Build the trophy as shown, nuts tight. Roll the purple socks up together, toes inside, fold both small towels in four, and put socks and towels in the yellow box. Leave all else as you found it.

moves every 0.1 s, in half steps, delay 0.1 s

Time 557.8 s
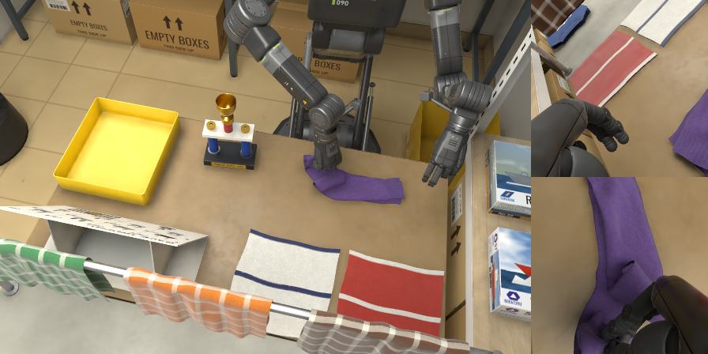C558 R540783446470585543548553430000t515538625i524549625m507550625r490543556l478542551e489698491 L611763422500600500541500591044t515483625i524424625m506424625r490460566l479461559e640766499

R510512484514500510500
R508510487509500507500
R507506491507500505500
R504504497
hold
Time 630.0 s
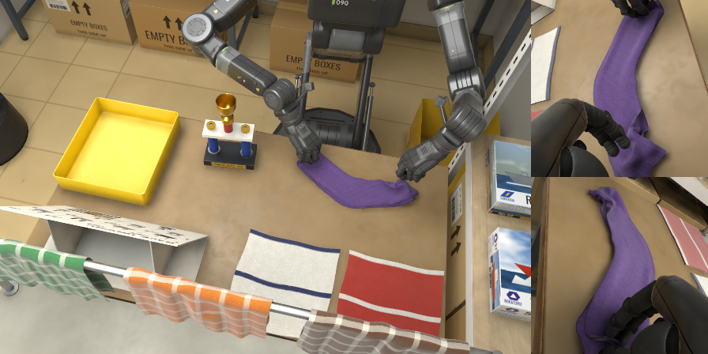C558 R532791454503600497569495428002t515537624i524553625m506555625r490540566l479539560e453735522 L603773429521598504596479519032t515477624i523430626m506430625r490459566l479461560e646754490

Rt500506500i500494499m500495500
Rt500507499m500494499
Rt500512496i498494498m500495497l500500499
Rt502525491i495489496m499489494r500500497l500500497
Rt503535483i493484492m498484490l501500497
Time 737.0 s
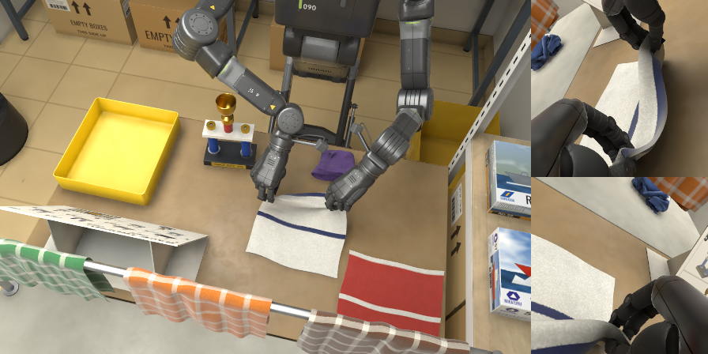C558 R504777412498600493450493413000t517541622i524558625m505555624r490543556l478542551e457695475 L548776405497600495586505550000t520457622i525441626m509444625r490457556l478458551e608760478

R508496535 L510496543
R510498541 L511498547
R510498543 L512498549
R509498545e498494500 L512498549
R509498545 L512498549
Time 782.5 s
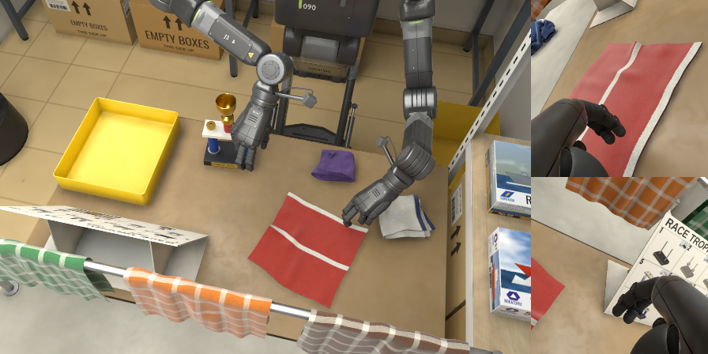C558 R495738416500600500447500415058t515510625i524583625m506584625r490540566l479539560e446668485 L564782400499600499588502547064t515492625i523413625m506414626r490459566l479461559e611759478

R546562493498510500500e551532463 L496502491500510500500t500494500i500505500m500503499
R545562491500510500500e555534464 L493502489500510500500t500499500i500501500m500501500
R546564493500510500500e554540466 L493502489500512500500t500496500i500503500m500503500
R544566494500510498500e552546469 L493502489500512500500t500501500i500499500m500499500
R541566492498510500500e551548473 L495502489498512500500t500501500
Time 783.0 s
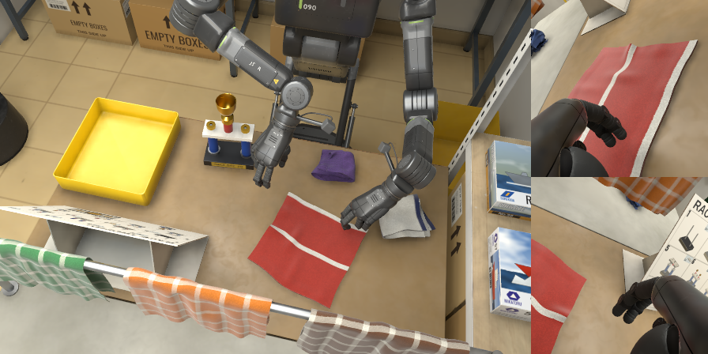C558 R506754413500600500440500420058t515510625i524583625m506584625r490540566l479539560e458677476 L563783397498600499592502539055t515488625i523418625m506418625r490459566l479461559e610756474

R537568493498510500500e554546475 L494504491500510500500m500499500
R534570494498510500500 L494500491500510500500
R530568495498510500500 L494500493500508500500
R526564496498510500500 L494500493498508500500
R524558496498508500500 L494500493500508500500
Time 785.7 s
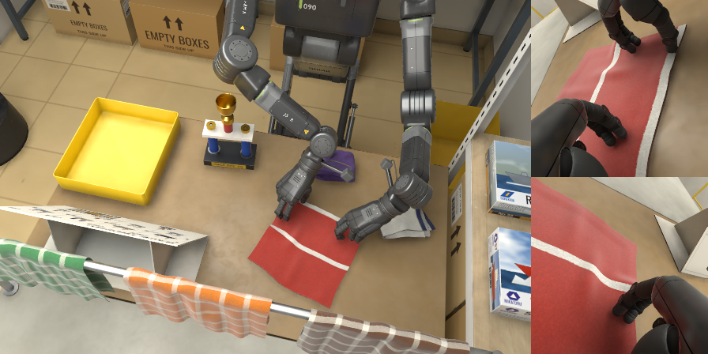C558 R520791409499600498429498430058t515510624i524583625m506584625r490540566l479539560e480711470 L561791392498600499597502525058t515490624i524417625m507416625r490459566l479461559e606751468

Lm500500501
Rt501500501 Lt501501500
hold
Li499500500
Lm499500500
R499502502
Rt501505500i500495500m500495500 L499504502500500498500t500495500i500505500m500505500
R496502501 L497506503501500498500
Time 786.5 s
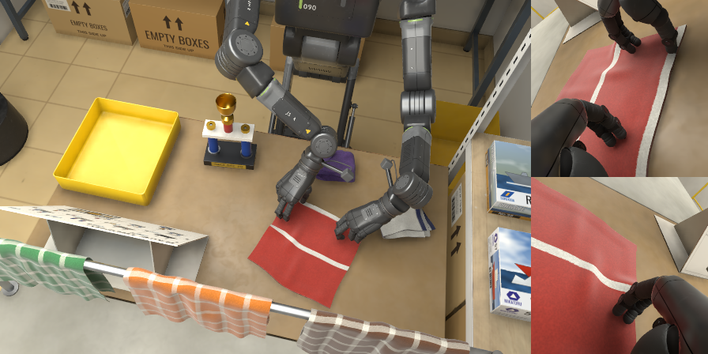C558 R520791409498600498429498430058t515510624i524584625m506583626r490540566l479539560e483706469 L560791392498600499597502525058t515490624i523416625m506417626r490459566l479461559e606751468

R496502499t500505500i500495500m500494500e495512503 L494506501501500498500i500505500m500505500
R493502498t500505500i500495500m500494500e493516504 L494506501501500498500t500495500i500505500m500505500
R493502498i500495500m500494500e491518504 L494504501i500505500m500505500
R494502499t500504500i500495500m500494500e491516504 L494504501t500495500i500505500m500505500
R494502499t500504500i500495500m500494500e493516504 Lt500495500i500505500m500505500
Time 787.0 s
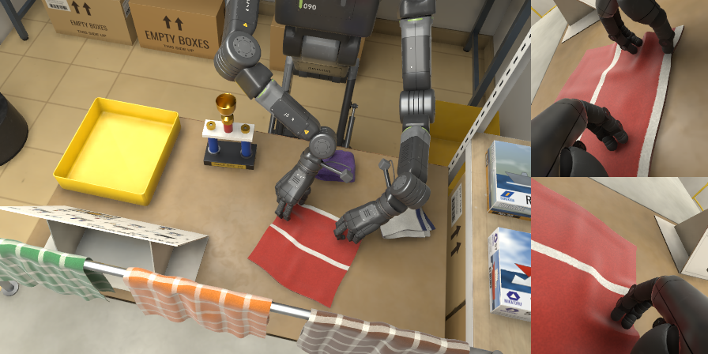C558 R520791409499600498429498430046t515514624i524576625m506575626r490540566l479539560e481708470 L559791392499600499597501525048t515486624i524423625m506423625r490459566l479461559e605751468

R494502499t500505500i500495500m500494500e495514503 L497506503i500505500m500505500
R493502498t500505500i500496500m500494500e495514503 L495506503t500495500i500505500m500505500
Rt500505500i500496500m500494500e495516503 L492506502t500495500i500505500m500505500
R494502499t500505500i500496500m500494500 Li500505500m500505500
R493502498t500506500i500496500m500494500e495516503 L494506501t501495500i500505500m500505500
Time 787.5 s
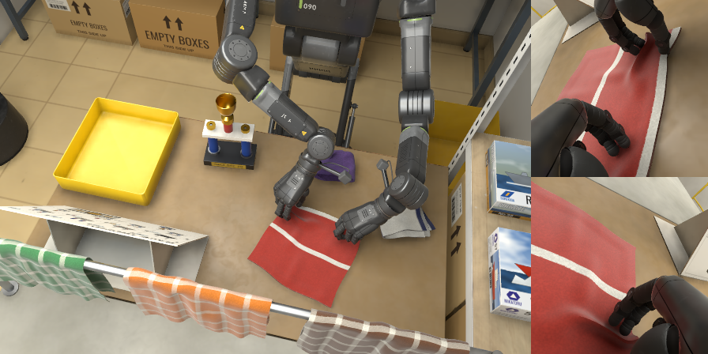C558 R519791408499600498429498430034t515519625i523569625m506567626r490540566l479539560e480711471 L558791391499600499597501525036t514482624i524430625m506430625r490459566l479461559e604750467

R493502498t500506500i500496500m500494500e495518505 L495506503t501494500i500505500m500505500
R494502499t500506500i500496500m500494500e495518505 L495506503i500506500m500505500
R494504499t500507499i500496500m500494499e497514505 L495506503t500494500i500506500m500505500
R494504499t500507499i500496500m500494499e499516502 L494506501t500494500i500506500m500505500
R493502498t500507500i500496500m500495500e497512503 L494506501t500494499i500506499m500505500
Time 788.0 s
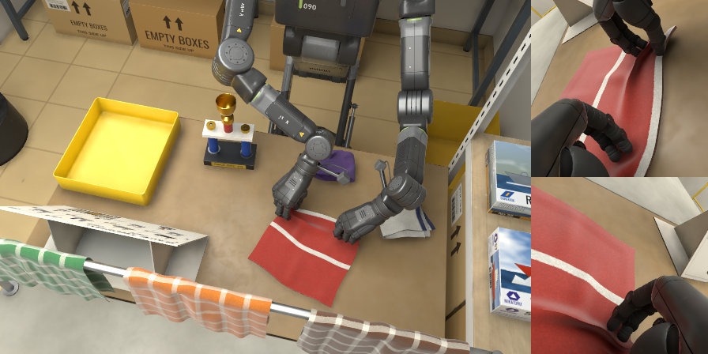C558 R518791407499600498429498430020t515525625i523562625m506558625r490540566l479539560e478714472 L557791391499600500597501525024t515477625i524437626m506438625r490459566l479461559e603750467

R493502498i500496500m500495500 L494506501t500493499i500507499m500505500
R493502498t500506500i500495500m500495500 Lt500494500i500506500m500505500
R491504498t500508499i500495500m500495500 L497506503i500505500m500505500
Rt500504499i500495500m500494500 L497506503t500495500i499506500m500505500
Ri500495500 Lt500494500i499507499m500505500
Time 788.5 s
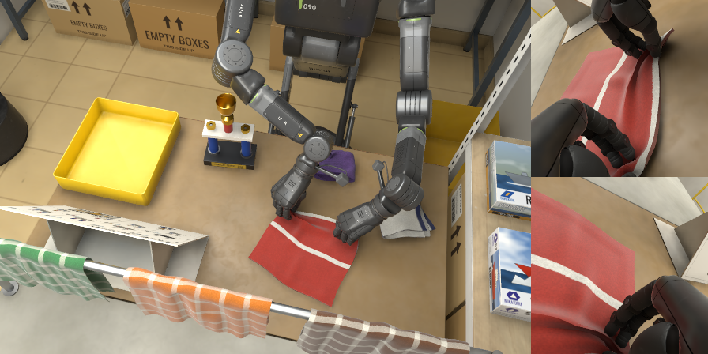C558 R517791406499600498429498430008t515530625i524556625m506551626r490540566l479539560e478715472 L555791391499600500597501525009t515469625i524444626m507445625r490459566l479461559e602750466

Ri500495500 Lt500493500i500507499m500505500
Ri500494499m500499499 Lt500493500i500506499m500505500
Rt500510498i499497499m500496498 Lt501491497i499505498m499504498
Rt502522493i497492496m499490494r500501498l500500498 Lt502477492i496510496m498511495r500500498l500500498
Rt503533487i496487493m498485491r500500497 Lt504465485i495514494m498517491r500500497
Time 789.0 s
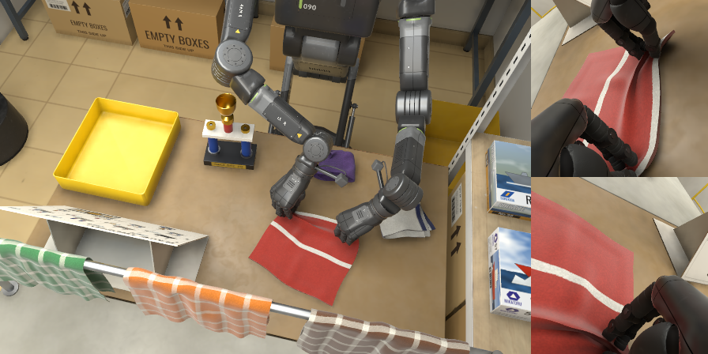C558 R516791406499600498429498430005t515529625i524550625m507548626r490540566l479539560e478715472 L555791390499600500597501525001t515467626i524452625m507449626r490459566l479461559e602750466

Rt504536484i496485492m496484490r500500497l500500497 L500506502t505462483i495515493m498518490l501500497
Ri495486494r500500497 Lr500500497
Rt504534485i495488494r500500497l501501497 Lr500500497l501499498
Rt504535485i495487494r500500497 Ll500500498
Ri495486493r500500497l500501498 Lr500500497l500500498
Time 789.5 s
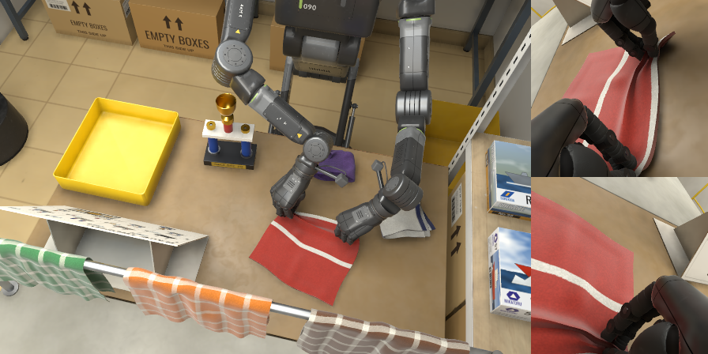C558 R516791406499600498429498430000t515532624i524548625m507547625r490540562l479539556e478715472 L555791390499600500597501525000t514466625i523454624m507450626r490459561l479461556e602750466

Ri498484493r500501497l500500498 Ll500500498
R497502503l500500498 L501506504r500499497l500499498
R499498504r500501498l500501498 L501500506l500499498
R499494506t504536484 L502494510l500499498
R500488508500498500500r499501499l500501499 L503486514500498500500r499499498
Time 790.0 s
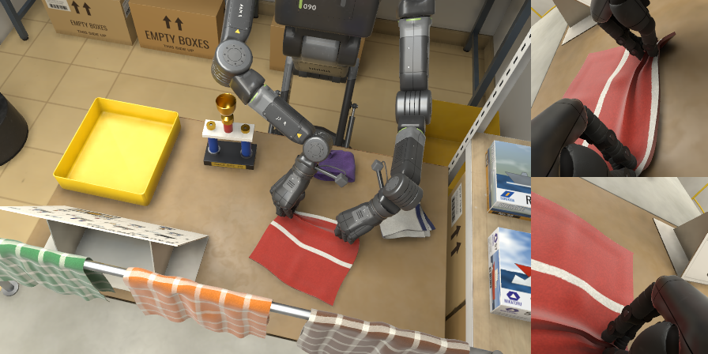C558 R516791406499600498429498430000t515532625i524547625m507547625r490541558l479540552e478715472 L555791391500600500597501525000t514465625i523454624m507450626r490459558l479460553e602750466

R501482512r499501499l500501499 L505478519l500499499
R502474516500496500500 L506470523499496502500r499499499
R502472518500496500500r500501499 L505466528499494502500
R503472520500494500500 L506468534500492502500r500499500
R504472524500494500500 L507470537500492502500
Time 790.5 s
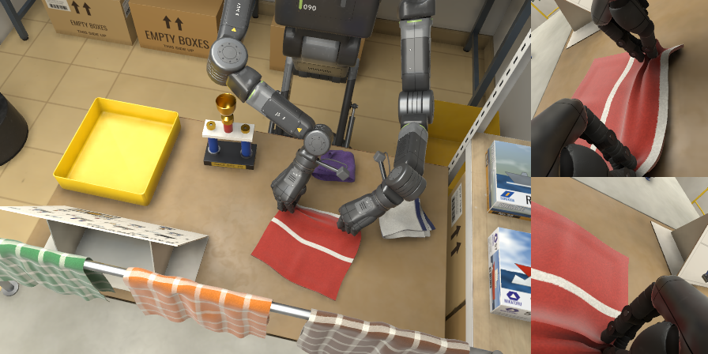C558 R517787408499600498430498428000t515533625i525547625m507547625r490542556l478542551e474713472 L556786395498600499596502528000t515465625i522454624m507450626r490458556l478458551e606753470

R504472526500492500500 L508474541500492502500
R503472530500492500500 L508474543500490502500
R504476534498490500500 L507476546500490500500
R504478534498490500500 L507480546500490500500
R503482536499490502500e482482502 L507484546498490500500
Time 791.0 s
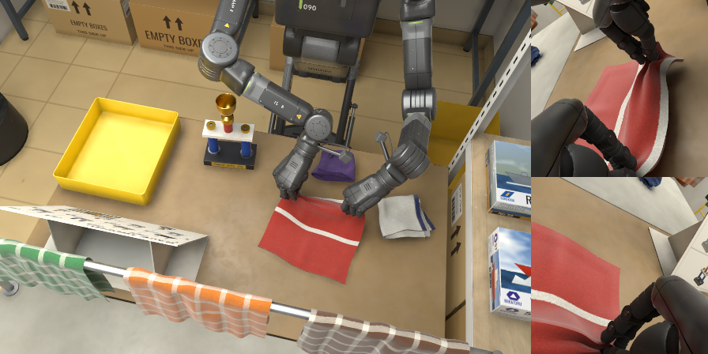C558 R518780415498600498435497424000t515533625i525547625m507547625r490543556l478542551e469709472 L559779405497600499594503535000t514466625i522454624m507450626r490457556l478458551e610759478

R503484536499490502500 L509488547498490500500
R503488538498490500500 L510492549498490500500
R505492538498488500500 L508496550498492500500e508524543
R505494538498488500500 L506496550498492500500
R503494536498490500500 L505496548498492500500
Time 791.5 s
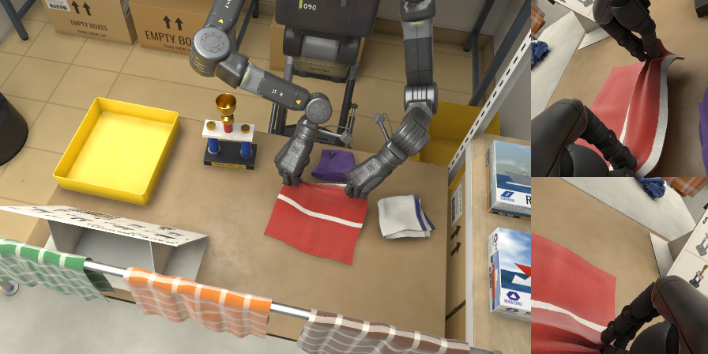C558 R520777423498600495443495418000t515533625i525547625m507547625r490543556l478542551e464706473 L561777416497600496590504543000t514465625i522455624m507450626r490457556l478458551e615764488

R502496533498492500500 L507496546498492500500
R503496528498492500500 L506496540498492500500
R502498524500494500500 L504496534498494499500
R503498520500494500500 L502498526500494498500
R501498514e496496501 L502498518
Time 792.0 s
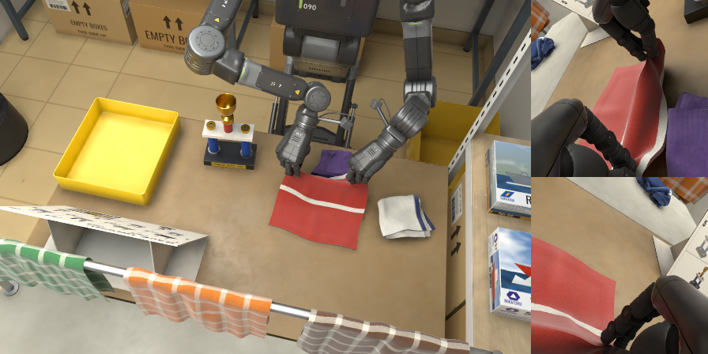C558 R521776431498600494449493414000t515533625i525547625m507547625r490543556l478542551e461706474 L563776426497600494587506549000t514464625i521460622m507449626r490457556l478458551e617768497

R500498510e498490499 L501498512500498500500
Re500492498
hold
R499496502498498500500
hold
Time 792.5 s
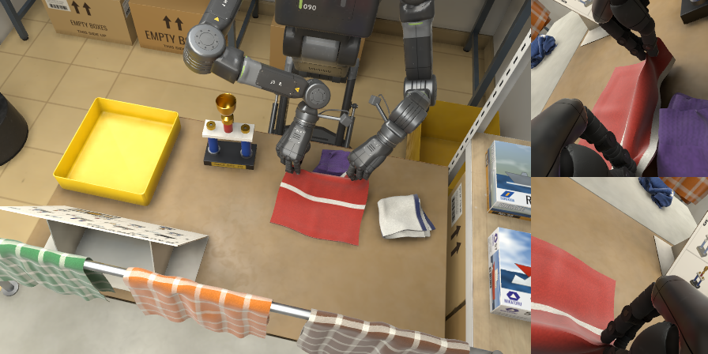C558 R521777432498600494450493413000t515533625i525547625m507547625r490543556l478542551e461705474 L563777429497600494586506550000t514464625i521459622m507449626r490457556l478458551e618769500

R499498502
hold
hold
hold
R499498502
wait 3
Re507476494
Re516452490
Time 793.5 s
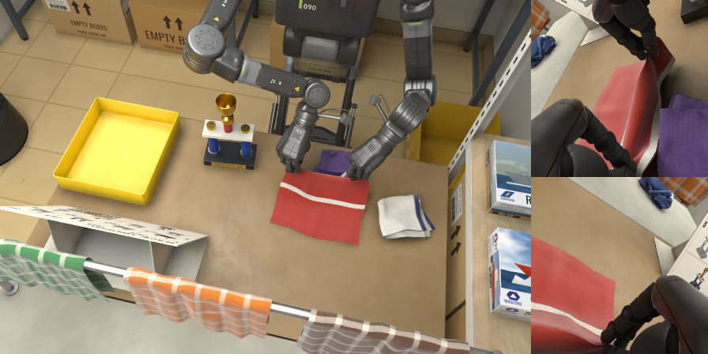C558 R521776433498600493451493413000t515533625i525547625m507547625r490543556l478542551e461705474 L563777429497600494586505550000t514464625i521459622m507449626r490457556l478458551e618769499

Re523434486
Re526440490
Re521460493
hold
hold
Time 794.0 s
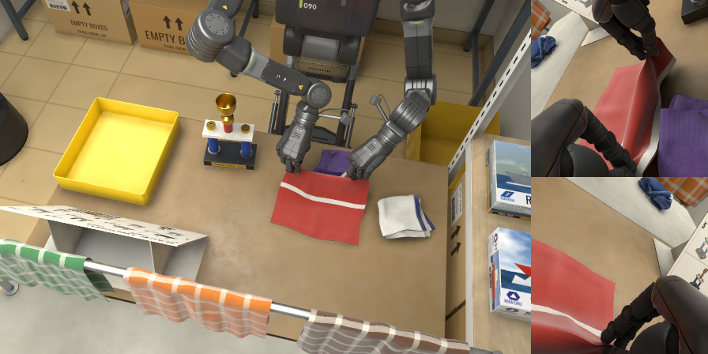C558 R521776432497600493451492413000t515533625i525547625m507547625r490543556l478542551e466693471 L563776429497600494586506550000t514464625i521459622m507449626r490457556l478458551e618768500

hold
hold
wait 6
R496498499501500498500 L499496496502500500500
R494498493505500497500e486508503 L497494486506500499500
R493498489508500498500e484514504 L494490475508500498500
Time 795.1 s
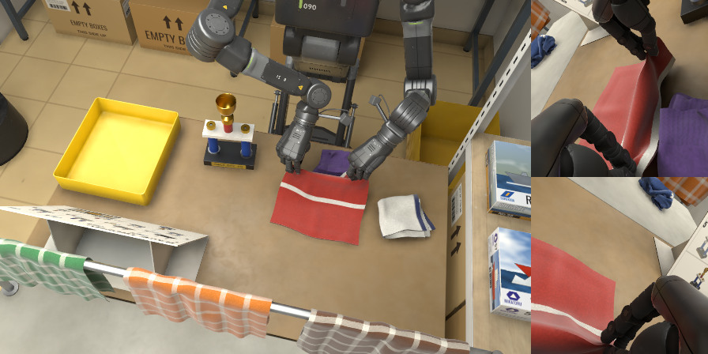C558 R521776432498600493451493413000t515533625i525547625m507547625r490543556l478542551e466693471 L563777428497600494586505550000t514464625i521459622m507449626r490457556l478458551e618768499

R492500485512500497500e483520506 L492488465512500497500
R489500480514500497500 L489486455514500497500
R488502476516500496500 L488486449517500496500
R488506476518500498500 L487490446517500496500
R488502474517500496500 L489488445517500496500
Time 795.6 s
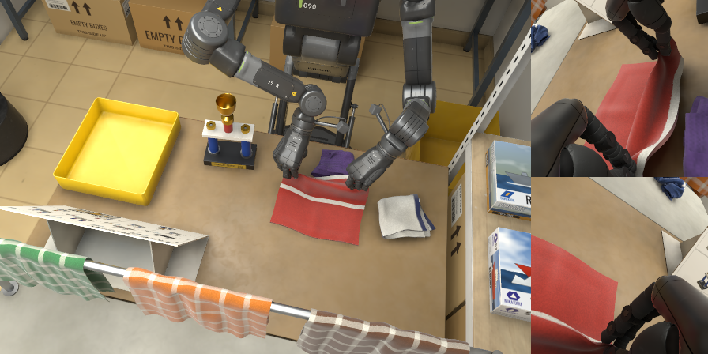C558 R519777428500600504451503413000t515533625i525547625m507547625r490543556l478542551e463696473 L561774419500600505586498550000t514464625i521459622m507449626r490457556l478458551e613763487

R487504472517500496500 L489496447517500496500
R487508472519500495500 L490504449517500496500
R487514472519500495500 L490514451517498496500
R487518472519500495500 L492522450516500496500
R487520472517500496500 L490528451515500494500
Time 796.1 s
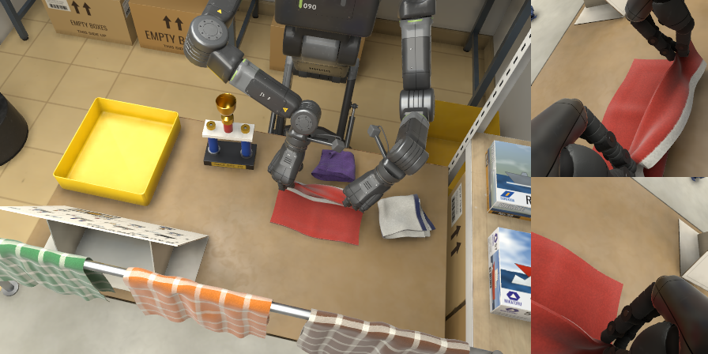C558 R516779421504598520451520415000t515533625i525547625m507547625r490543556l478542551e463698472 L558775406503598522586487549000t514464625i521459622m507449626r490457556l478458551e606753471

R488520474517500496500 L491528453515500494500
R489520478516500496500 L491528455516500496500
R491516480514498497500 L494528458514500497500
R492512483510498498500 L493522465510500498500
R493510487510500498500 L493518473507498496500
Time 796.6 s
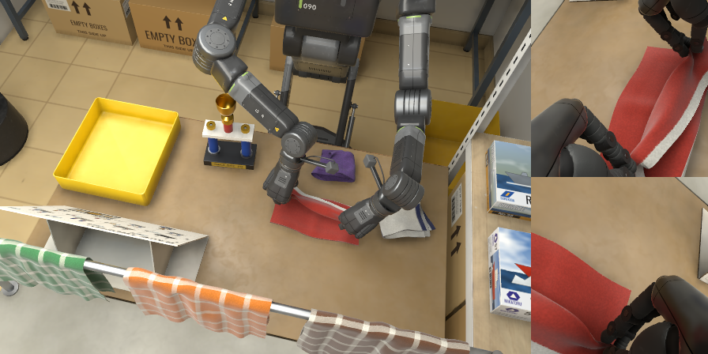C558 R514784415508594534452534419000t515533625i525547625m507547625r490543556l478542551e468704472 L556782395506593536586477546000t514464625i521459622m507449627r490457556l478458551e598741459

R494508493 L496510483505498497500
R495504497504500501500 L500506490
R498502499 L499500496
L500498500500500500500
hold
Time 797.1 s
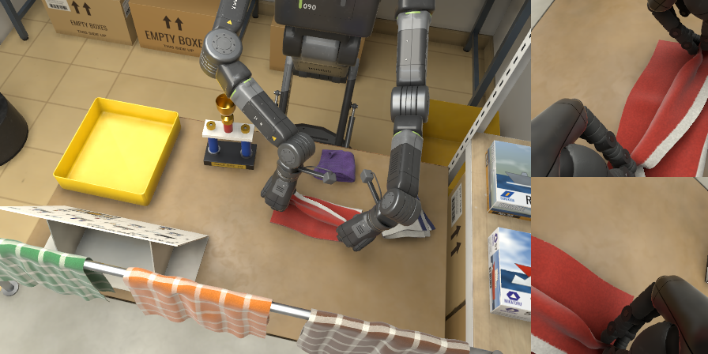C558 R513786413508591540453538421000t515533625i525547625m507546625r490543556l478542551e472706471 L555786390507591540585473546000t514464625i521459622m507449627r490457556l478458551e593732454

hold
hold
R498498507 L501498506498500500500
R498498509 L503498512
R496498509 L504498517496500501500
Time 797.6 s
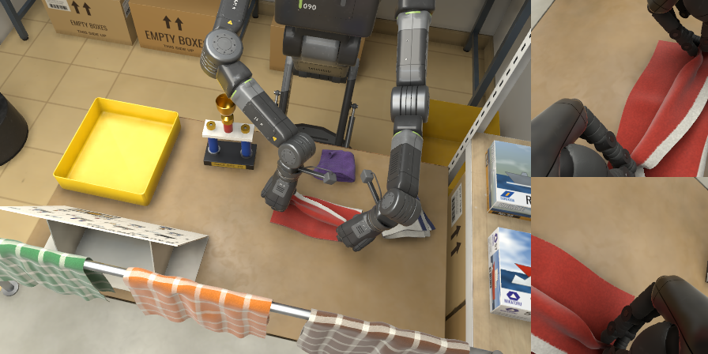C558 R513787413508592539452538421000t515533625i525547625m507546625r490543556l478542551e472706471 L555786390507591540585474545000t514464625i521459622m507449627r490457556l478458551e593732454

R498498509e498492499 L505498521
R498498511 L506500525496500499500
R499498513 L506500525496500499500
R499496513 L506500523496500501500
R498498511 L505500521
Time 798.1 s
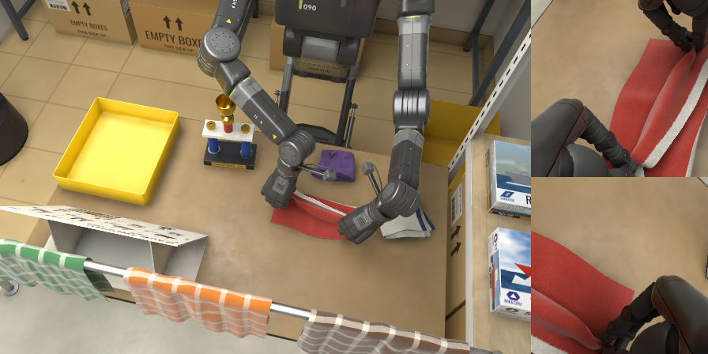C558 R513787415508592539452538421000t515533625i525547625m507546625r490543556l478542551e470705471 L557786395507593537585475546000t514464625i521459622m507449627r490457556l478458551e597741459

R498498507 L504500517498500500500
R498498507 L503498512
R497498505
L501498504
hold
hold
